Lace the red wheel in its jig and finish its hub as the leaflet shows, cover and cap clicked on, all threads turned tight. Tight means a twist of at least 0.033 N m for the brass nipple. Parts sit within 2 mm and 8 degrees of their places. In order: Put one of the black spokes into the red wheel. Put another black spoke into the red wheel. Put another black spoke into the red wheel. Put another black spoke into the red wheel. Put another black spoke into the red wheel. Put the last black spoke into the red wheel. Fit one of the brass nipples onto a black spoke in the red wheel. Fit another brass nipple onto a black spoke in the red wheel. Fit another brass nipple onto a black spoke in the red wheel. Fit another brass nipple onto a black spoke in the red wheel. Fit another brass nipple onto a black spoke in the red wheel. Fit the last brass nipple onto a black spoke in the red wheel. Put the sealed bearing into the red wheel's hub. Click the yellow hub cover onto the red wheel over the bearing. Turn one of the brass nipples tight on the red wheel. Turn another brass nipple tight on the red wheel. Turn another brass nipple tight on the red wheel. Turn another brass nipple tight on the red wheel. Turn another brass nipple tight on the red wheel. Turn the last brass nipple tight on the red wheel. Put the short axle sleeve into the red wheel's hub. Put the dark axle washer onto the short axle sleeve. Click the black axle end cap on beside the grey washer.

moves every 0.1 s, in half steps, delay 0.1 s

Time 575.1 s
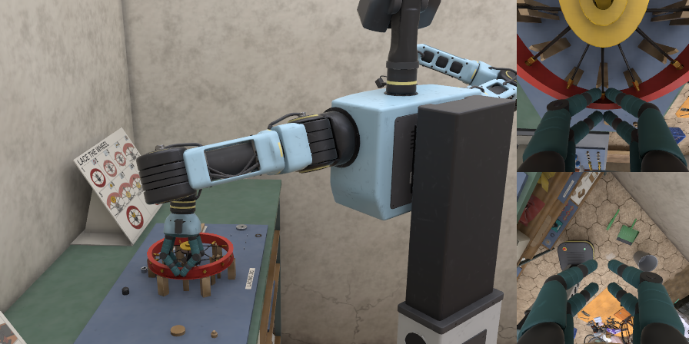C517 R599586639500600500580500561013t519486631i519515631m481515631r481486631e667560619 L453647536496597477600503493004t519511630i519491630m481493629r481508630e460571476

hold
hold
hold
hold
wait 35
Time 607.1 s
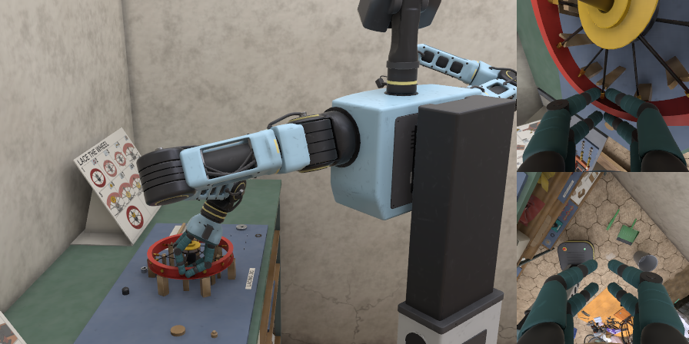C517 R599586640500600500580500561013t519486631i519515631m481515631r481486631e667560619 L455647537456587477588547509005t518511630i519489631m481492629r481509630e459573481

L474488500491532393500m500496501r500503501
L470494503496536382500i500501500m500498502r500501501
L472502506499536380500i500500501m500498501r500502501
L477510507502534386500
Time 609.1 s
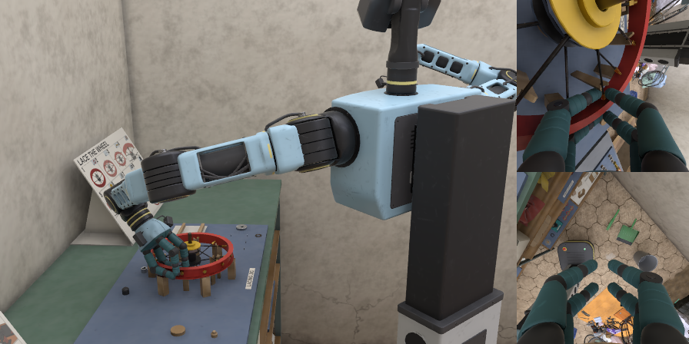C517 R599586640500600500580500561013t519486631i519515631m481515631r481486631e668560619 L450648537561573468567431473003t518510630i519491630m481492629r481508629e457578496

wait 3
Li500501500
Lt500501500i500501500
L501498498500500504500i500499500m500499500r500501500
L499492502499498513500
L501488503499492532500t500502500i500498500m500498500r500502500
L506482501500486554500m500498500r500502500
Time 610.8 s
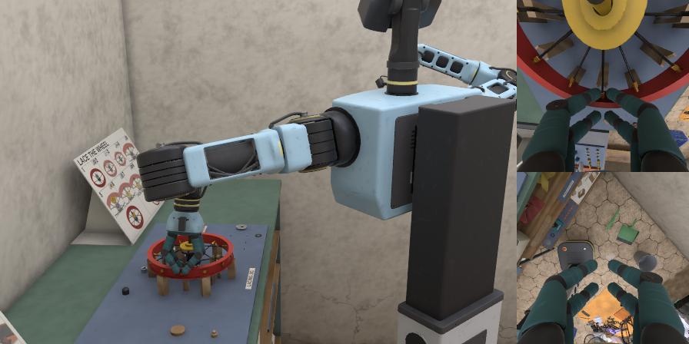C517 R599586639500600500580500561013t519486631i519515631m481515631r481486631e667560619 L453647537487596476599512496006t518512631i519490630m481490630r481510630e460570477

L504504493503494514500t500498499i500502499m500503499r500497499
Lt500496499i500504499m500505499r500495499
L502500497501500503500t500498500i500501500m500501500r500498500
L501500498t500498499i500503499m500502499r500497499
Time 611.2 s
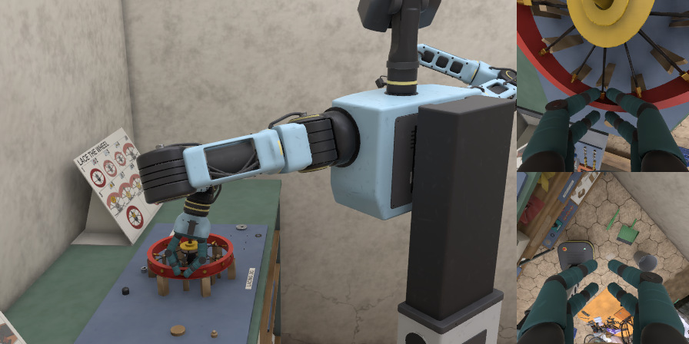C517 R599586639500600500580500561013t519486631i519515631m481515631r481486631e667560619 L454647536476594477597525501004t518510630i519490630m481490630r481509630e460571476

hold
Lt500498499i500504499m500503499r500497499
hold
hold
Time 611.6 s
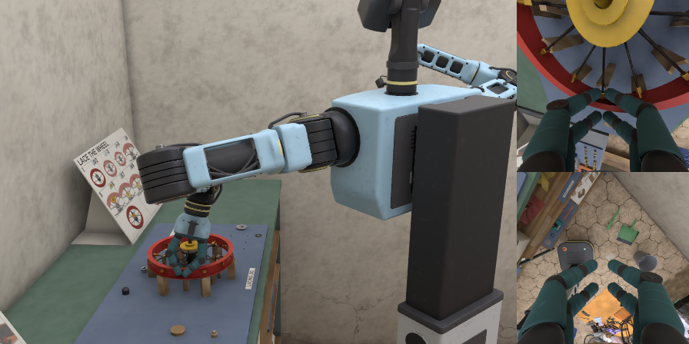C517 R599586640500600500580500561013t519486631i519515631m481515631r481486631e667560619 L454648536476594477597525501003t518509630i519490630m481491629r481507630e460571476

hold
hold
Lt500497499i500505498m500503499r500497499
Lt500494498i500510496m500507497r500493497
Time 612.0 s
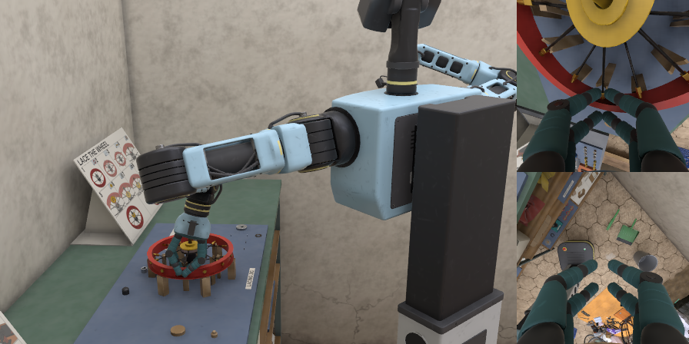C517 R599586639500600500580500561013t519486631i519515631m481515631r481486631e667560619 L454648536476594477597525501002t518509630i519491630m481492629r481507630e460571476

Lt500493498i500512495m500509496r500491496
L503500499501496510500m500509496r500491496
L504502500502492523500t500493497i500513494m500510496r500490495
L507504500504488540500t500492496m500511495r500489495e491506525
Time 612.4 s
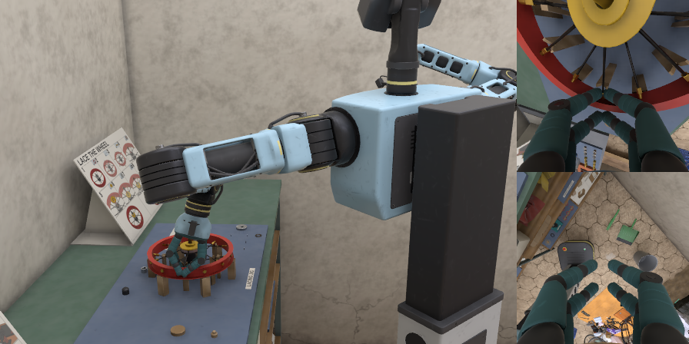C517 R599586639500600500580500561013t519486631i519515631m481515631r481486631e667560619 L454648536473594477596528502000t518508630i519492630m481494629r481505629e460571476

L510504499507484554500t500491496i500514493m500512494r500488494
L512506500509482562500t500490496i500517492m500514493r500486493
L512506500509482562500t500488494i500519490m500516491r500483491
L511506502508484555500t500487493i500521488m500519489r500481489
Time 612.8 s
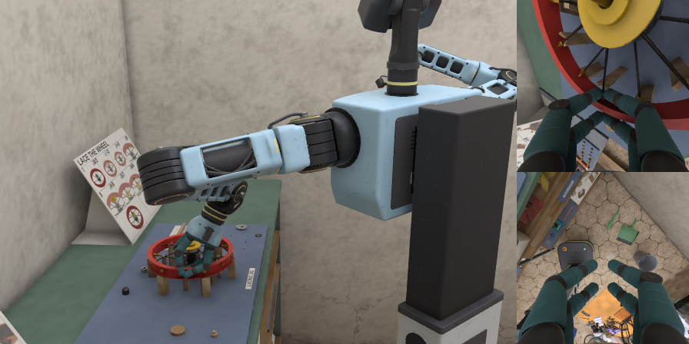C517 R600586640500600500580500561013t519486631i519515631m481515631r481486631e667560619 L454648536448582477582556512000t518507630i519492630m481494629r481505629e459573481

L509506501507488542500t500486493i500523487m500520489r500480488
L504504500505494526500
L504500498501498510500
L499500497497504489500
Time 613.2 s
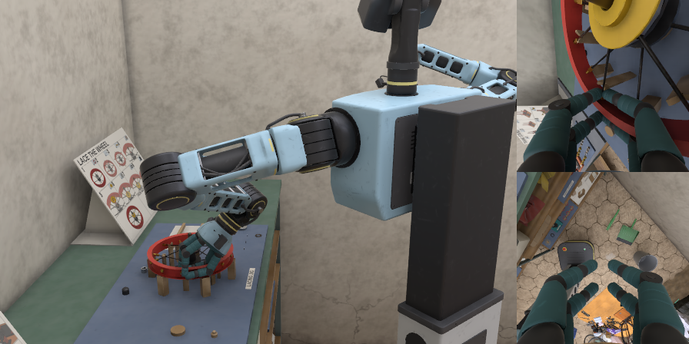C517 R600586639500600500580500561013t519486631i519515631m481515631r481486631e667560619 L455648536432569476567572520000t518507630i519492630m481494629r481505629e458578489

L497498498494508472500
L495496497493512462500
L495494497494512461500
L497496498497508470500
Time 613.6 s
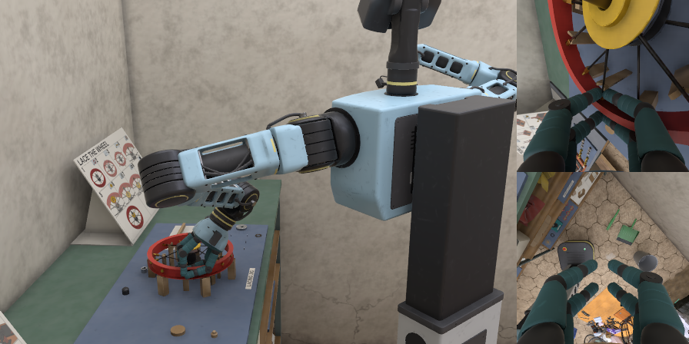C517 R599586640500600500580500561013t519486631i519515631m481515631r481486631e667560619 L455648536442578477578561514000t518507630i519492630m481494629r481505629e458576486

hold
hold
hold
hold
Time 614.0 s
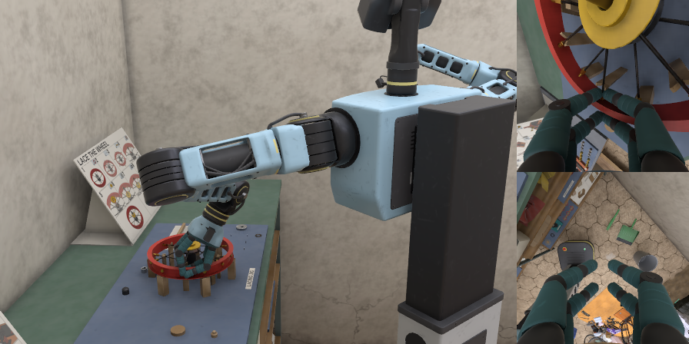C517 R599586640500600500580500561013t519486631i519515631m481515631r481486631e667560619 L455648536450584477584553512000t518507630i519492630m481494629r481505629e458574482

Lt500493497i500512494m500510495r500490495
Lt500499500i500499500m500499500r500499500
Lt500502500i500498500m500498500r500502500
Lt500503500i500498500m500498500r500502500
hold
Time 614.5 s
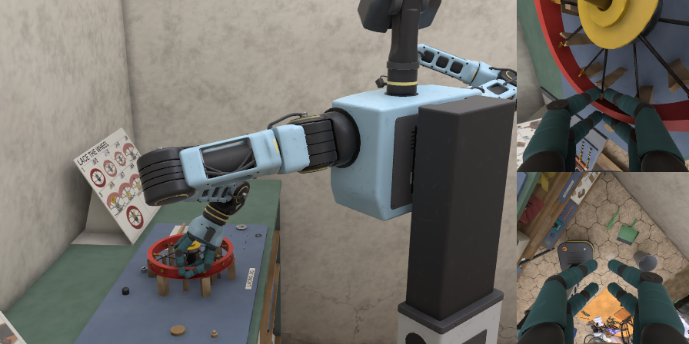C517 R599586640500600500580500561013t519486631i519515631m481515631r481486631e667560619 L455648536450584477584553512003t518508630i519489631m481492630r481507630e458574482

hold
L500496500499504494500
L499490502497506482500
L494486501495512459500t500501500i500499500m500499500r500502500
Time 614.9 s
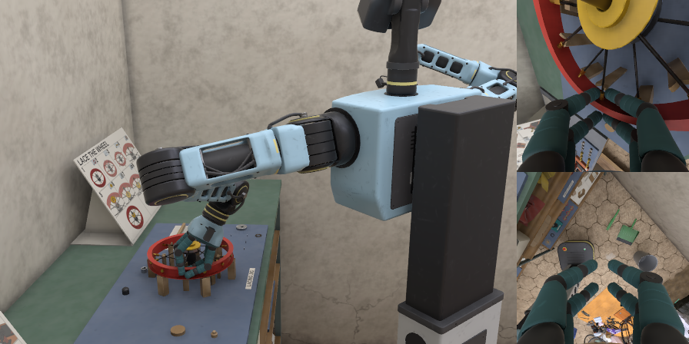C517 R599586640500600500580500561013t519486631i519515631m481515631r481486631e667560619 L455648537453585477586550510005t518510630i519489631m481492629r481507630e459573481

L488484500491520431500t500502500i500498500m500497500r500504500
L479486499490530407500t500503501m500496501r500505501
L474492500492536387500t500503501i500498500m500496501r500505501
L472498504497538380500t500501500i500500501m500498501r500502501
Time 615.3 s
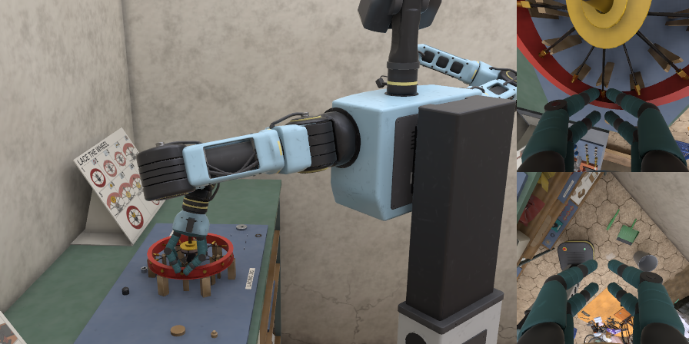C517 R600586639500600500580500561013t519486631i519515631m481515631r481486631e667560619 L453646536486596475599513496009t518512630i519487631m481489630r481511630e459570478

L472506506499536380500t501500500m500499501
L480510506503530393500
L489512503503524415500
L497512498504516441500
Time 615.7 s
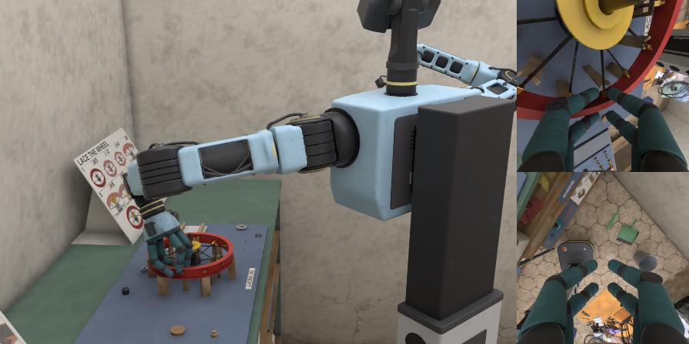C517 R599586640500600500580500561013t519486631i519515631m481515631r481486631e667560619 L450647537545584470583448478009t519513631i519487631m481487631r481512631e457573487

L500510496503510464500
L501506494502506482500t500499499i500504498m500503499r500498499
L502504497500504493500t500498499i500506498m500505498r500496499
L502502497
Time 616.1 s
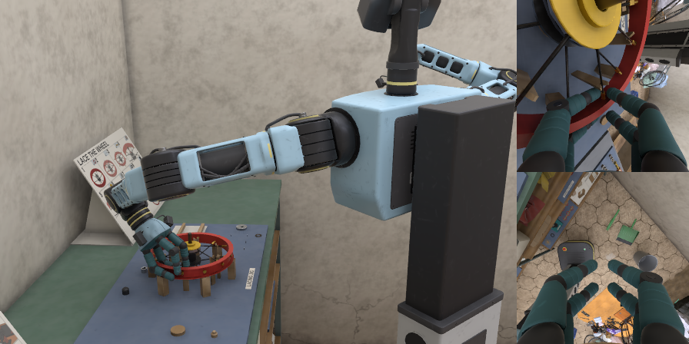C517 R600586639500600500580500561013t519486631i519515631m481515631r481486631e668560619 L450648537560573467567432472005t519512630i519491630m481489630r481511630e457578497

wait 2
Lt500499500
hold
Lr500499500
hold
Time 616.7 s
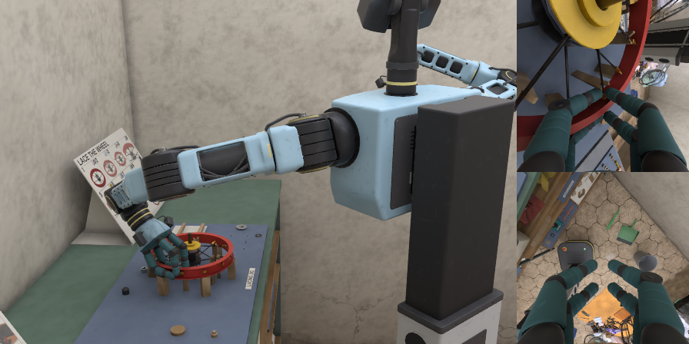C517 R599586640500600500580500561013t519486631i519515631m481515631r481486631e668560619 L450649537560573467567432472002t519510630i519492630m481493629r481507629e457578497

hold
Lt499495498i500508496m500507497r500494497
Lt499491496i500515493m500513494r500487494
L502498497500498507500t500495498i500509496m500507497r500493497
L504496498500494519500
L507494497500488538500
L511492497498484556500
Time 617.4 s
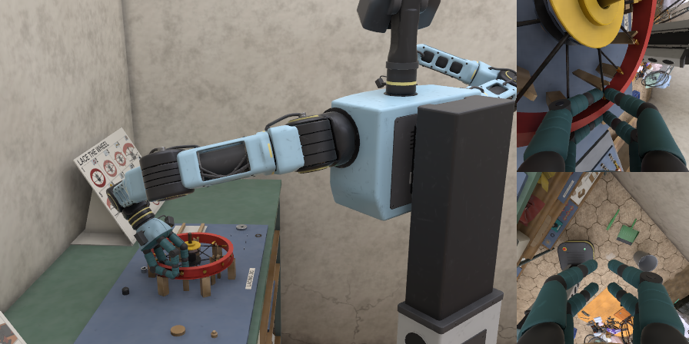C517 R599586640500600500580500561013t519486631i519515631m481515631r481486631e667560619 L450649537556577468572436473000t519509629i519493630m481494628r481506629e457577495

L514490497500480568500
L515490498501476574500t500495498i500510495m500507497r500493496
L517494496503476575500t500493497i500512494m500509496r500490495
L518496497506476574500t500491497i500515493m500512495r500488494
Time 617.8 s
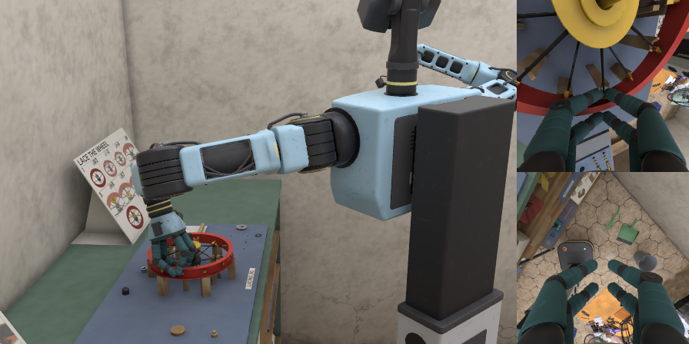C517 R599586639500600500580500561013t519486631i519515631m481515631r481486631e667560619 L451648536520594473596476485000t519509629i519493630m481494628r481506629e458571481

L518498497506476574500t500490496i500517491m500514493r500486493
L518498497507476575500t500489495i500519489m500516491r500484491
L517502499507476575500t500488494i500522488m500518490r500481490
L517504499507476575500e492510524
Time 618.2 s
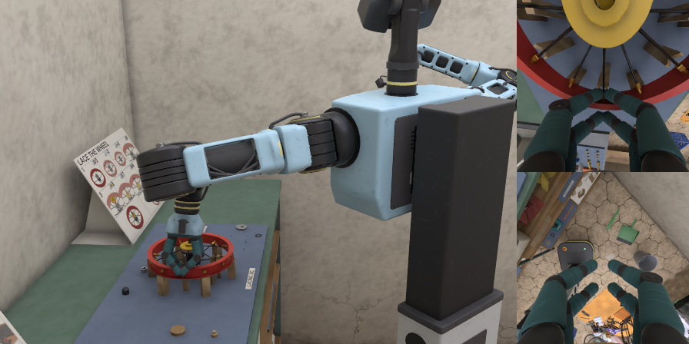C517 R599586639500600500580500561013t519486631i519515631m481515631r481486631e667560619 L453648536484596477599515497000t519508629i519493630m481495628r481506629e460570476

L516504501509476576500
L516506501511476577500i500522487r500482489
L513508501511480570500
L512506500509484557500
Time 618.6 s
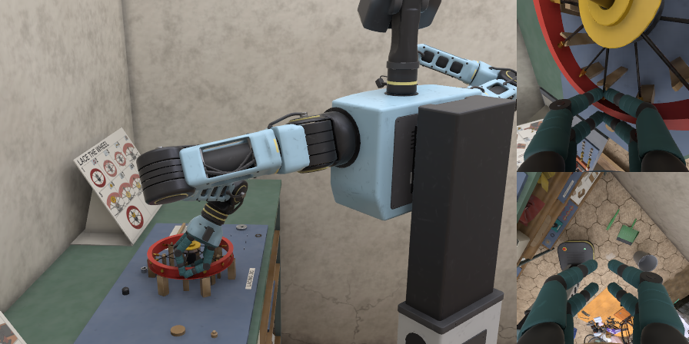C517 R599586639500600500580500561013t519486631i519515631m481515631r481486631e667560619 L455648536443579477578561514000t519508629i519493630m481495628r481505629e458575484

L509504501506488539500
hold
L503500499499500502500
L499500497494506482500
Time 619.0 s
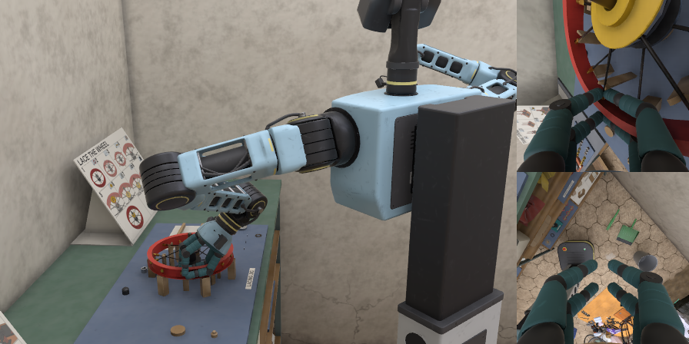C517 R599586639500600500580500561013t519486631i519515631m481515631r481486631e667560619 L455648536432570477567572521000t519508629i519493630m481495628r481505629e458578489

L497498498492510467500
L497494498490512459500
L497494498494512464500t500490495i499520488m500516491r500484491
L498496499496508476500t500489495i499522487m500518490r500482490
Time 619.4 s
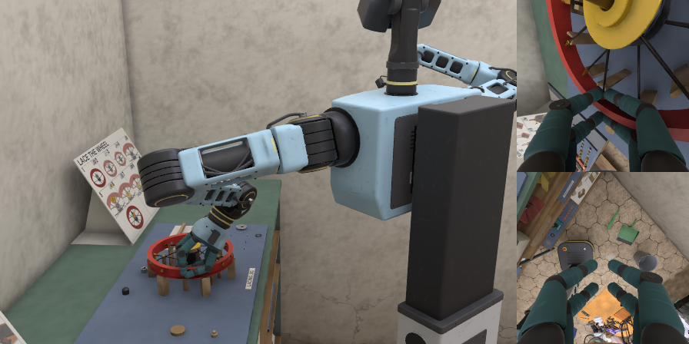C517 R599586639500600500580500561013t519486631i519515631m481515631r481486631e667560619 L455648536445580477580559514000t519508629i519493630m481495628r481505629e458575485

L501498498t500490495i499520488m500516491r500484491
Lt500492496i499518490m500513493r500486492
L503500499500500500500t500490495i499520488m500516491r500484491
Lt500489494i499523486m500518489r500482489
Lt500491496i499517490m500514492r500486492
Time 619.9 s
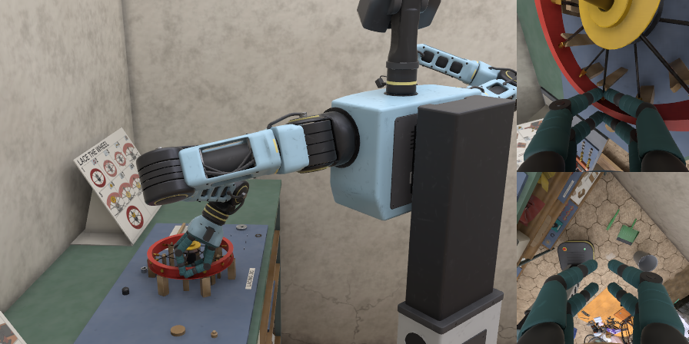C517 R599586639500600500580500561013t519486631i519515631m481515631r481486631e667560619 L454648536450584477584553512000t518508629i519493630m481495628r481506629e458573482

Lt500497499i500506497m500505498r500495498
L503498499499500497500t500501500i500499500m500499500r500501500
L503494499497504489500t500502500i500499500m500499500r500501500
L500488500495508474500t500501500
L493486500492518445500t500502500i500500499m500499500r500501500
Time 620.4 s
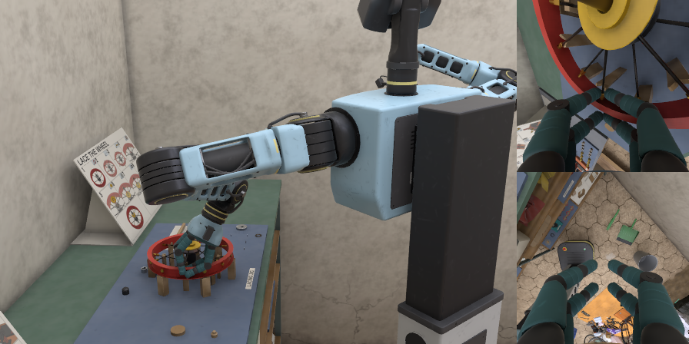C517 R599586640500600500580500561013t519486631i519515631m481515631r481486631e667560619 L455648537453585477586550510003t518509629i519490631m481493629r481508629e458573482

L484484499490526418500
L476488501492532396500t500501500
L470494503495536384500t500498500
L471502505499536380500t500500501i500499501m500498501r500502501
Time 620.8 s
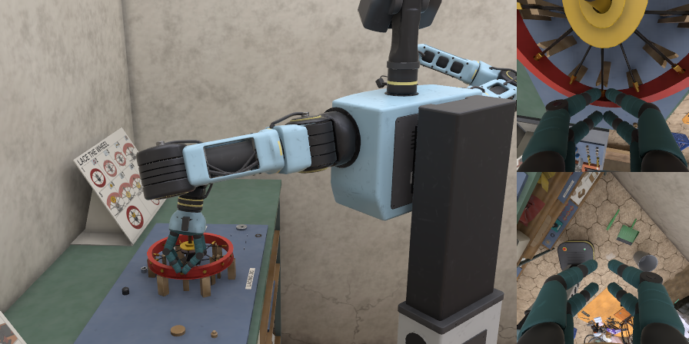C517 R600586639500600500580500561013t519486631i519515631m481515631r481486631e667560619 L453646536494596474600504494005t518511629i519490630m481492629r481508630e459570477

L475508506501534385500t500501501i500498501m500497501r500503501
L485512502502528405500t500502501m500496501r500503501
L493514500503522427500t500502501i500498501m500496501r500503501
L499512497503514453500
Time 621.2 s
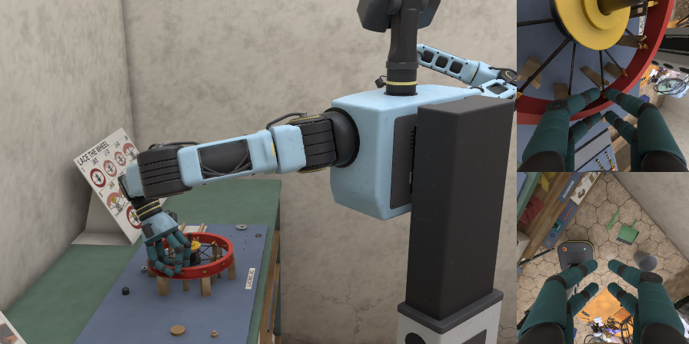C517 R599586640500600500580500561013t519486631i519515631m481515631r481486631e667560619 L450647537548582469579444476007t518511630i519489630m481489630r481511630e457573489

L503508495501508472500
Lt500498499i500505498m500504499r500495498
hold
L500502496500500500500
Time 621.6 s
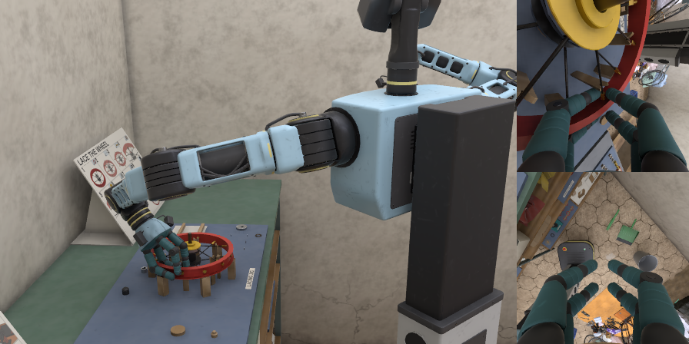C517 R600586640500600500580500561013t519486631i519515631m481515631r481486631e668560619 L450648537560573467567432472005t519511630i519490630m481489630r481510630e457577497

Lt500499500
Lr500499500
hold
Lt500499500
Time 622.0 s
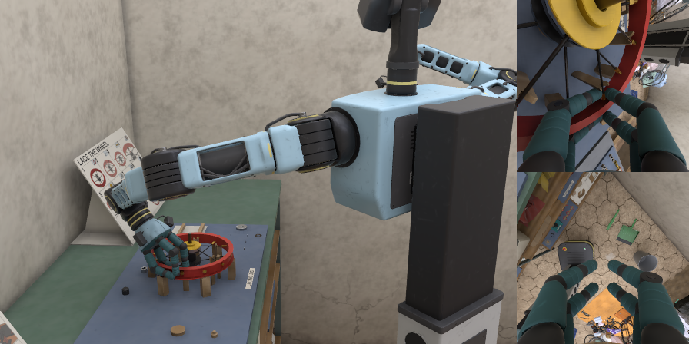C517 R600586640500600500580500561013t519486631i519515631m481515631r481486631e668560619 L450649537560573467567432472003t519510630i519491630m481492629r481507629e457578497

Lm500501500
Lr500499500
Li500502500
Lt500495498i500508497m500507497r500493497
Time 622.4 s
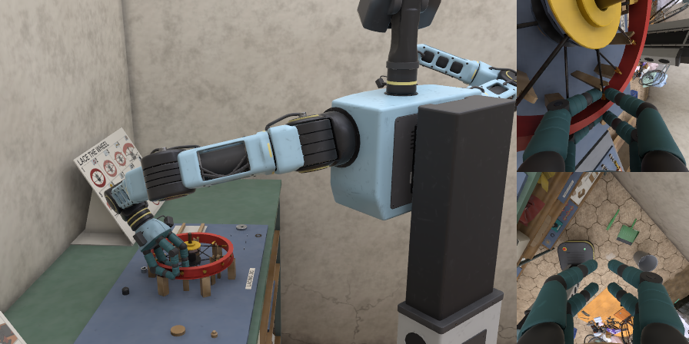C517 R599586640500600500580500561013t519486631i519515631m481515631r481486631e668560619 L450649537560573467568432472002t519510630i519491630m481492630r481507629e457578497

L501500498t500490495i500516492m500515492r500485492
Lt500486493i500522488m500520489r500480489
Lt500489495i500518491m500516492r500485492
L503498499500498507500t500494498i500511495m500509496r500492496
L504496498500494519500t500496499i500508497m500506498r500495498
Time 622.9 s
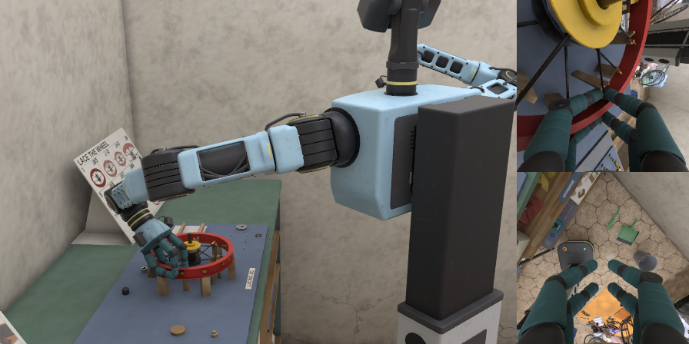C517 R599586639500600500580500561013t519486631i519515631m481515631r481486631e668560619 L450649537560573467567432472000t519508629i519493629m481494629r481505628e457578497

L507494497500490538500
L509492496498484556500
L514492497500480568500m500507497
L515492498501476574500
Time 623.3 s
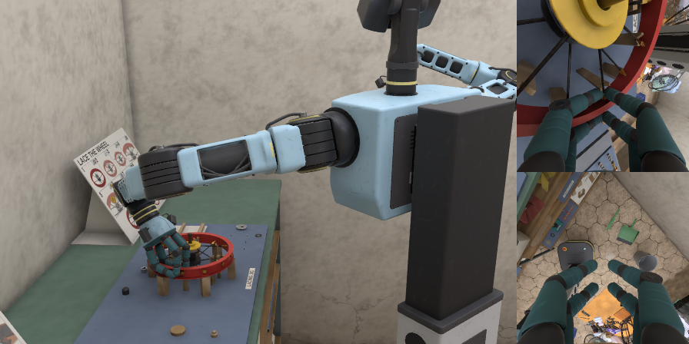C517 R599586639500600500580500561013t519486631i519515631m481515631r481486631e668560619 L451648537543585470584450478000t519509630i519493630m481493629r481506629e457573486

L517494496503476575500
L515496498506476574500t500493497i500511495m500509496r500491496
L518498497506476574500t500491496i500513493m500512494r500488494
L517500499506476574500t500490496i500516492m500514493r500486493
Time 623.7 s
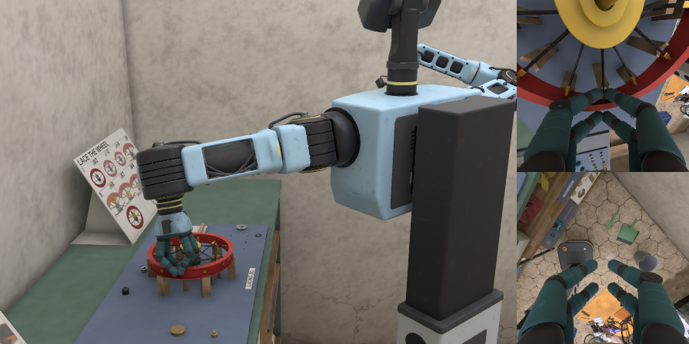C517 R599586639500600500580500561013t519486631i519515631m481515631r481486631e667560619 L452648536505597475599493490000t519509630i519493630m481494629r481505629e460570477

L517502499507476575500t500489495i500518490m500516491r500484491
L517504499507476575500t500488494i500521488m500518489r500482490e492510524
L516504501509476576500t500487493i500522487m500519488r500481489
L516506501511476577500m500519489
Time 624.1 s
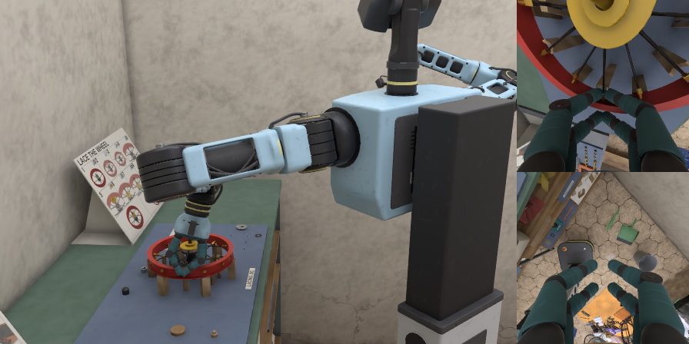C517 R599586639500600500580500561013t519486631i519515631m481515631r481486631e667560619 L454648536465591477593537505000t519508629i519493630m481494629r481505629e459572479

L513506501511480570500t500488494
L511506502509484557500
L507504500506488539500
L506502499502494523500
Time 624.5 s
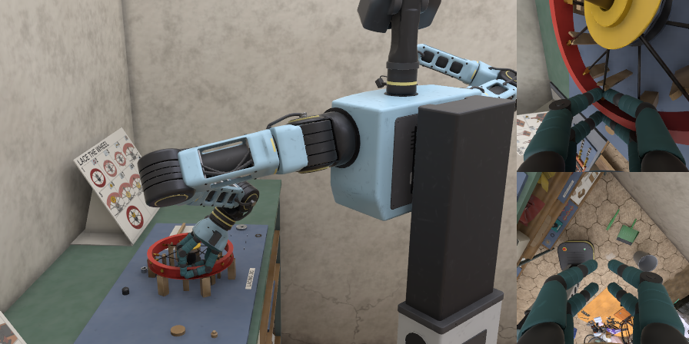C517 R599586639500600500580500561013t519486631i519515631m481515631r481486631e667560619 L455649537435573477571568518000t518508629i519493630m481494629r481505629e457577489

L503500499499500502500
L499500497495506481500
L497496498492510467500
L495494497490512459500
